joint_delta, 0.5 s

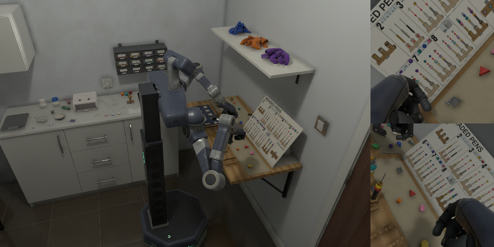R joints 83 67 -50 136 90 -98 15, 321 -230 1067, 0 0 -100, 87 49 0, 13, tips 17 27 106, 18 66 108, 6 43 74, -10 40 66, -21 39 59. L joints 39 98 -91 121 61 -73 74, 427 69 1004, 0 0 -100, -96 27 0, 16, tips 17 -25 106, 17 -69 108, 7 -43 74, -10 -40 66, -22 -39 60. Torso joints 578. Base. Camera -297 -1358 2062, 23 79 -57, 96 -28 0

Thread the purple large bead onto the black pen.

R499502501499501500501500t500500500i500500500m500500500r500500500l500500500 L645435414348601758056499t500500500i500500500m500500500r500500500l501500499 B500500500
